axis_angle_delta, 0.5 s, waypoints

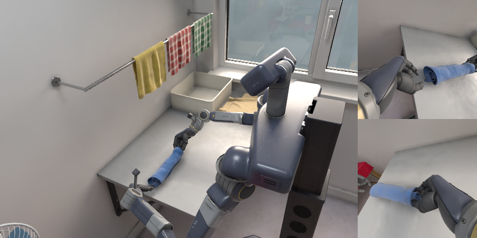R 530 -168 804, -19 79 -58, 96 2 -28, 4, tips 15 33 123, 16 61 124, 7 44 67, -10 40 60, -21 40 54. L 533 123 805, -21 -79 -58, -96 5 28, 12, tips 15 -28 125, 15 -66 126, 7 -43 74, -10 -40 66, -22 -39 59. Base. Camera -112 825 1808, 44 -70 -56, -87 -49 -7

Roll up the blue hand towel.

right position: -0.1 -1.0 0.7; rotation: 0.38 0.75 -0.55 2.7; gripper: 0.5; thumb: 0.1 -0.1 0.0; index: 0.0 0.0 0.0; middle: -0.1 0.1 0.2; ring: 0.0 0.1 0.2; little: 0.0 0.0 0.2
left position: 0.0 1.1 0.7; rotation: -0.29 0.77 0.56 2.6; gripper: 1.1; thumb: 0.0 0.0 0.0; index: 0.0 0.0 0.0; middle: 0.0 0.0 0.0; little: 0.0 0.0 0.0
base: 0.0 0.0 0.0
